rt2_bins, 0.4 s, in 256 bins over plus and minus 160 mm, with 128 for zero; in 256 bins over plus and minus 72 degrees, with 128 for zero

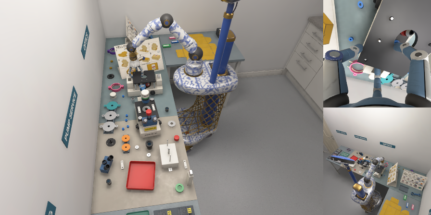R 531 -53 958, -7 4 -100, 5 100 4, 75, tips 0 -43 146, 42 25 147, -38 23 146. Base. Camera 507 1347 2093, -9 -66 -75, -99 13 0

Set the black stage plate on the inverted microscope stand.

0 127 128 121 128 128 128 148 128 127 129 128 128 128 129 129 128 128 128 128
